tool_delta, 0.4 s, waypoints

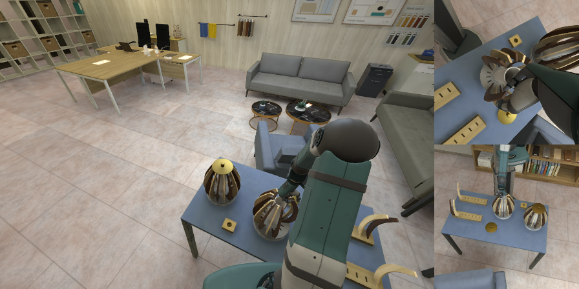R 368 741 425, 59 80 -11, -78 60 15, 12, tips 14 27 124, 15 67 125, 5 40 65. Base. Camera 1820, 0 66 75, 100 0 0

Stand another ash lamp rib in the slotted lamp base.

R501483465500505507504t501498500i500502500m501503508
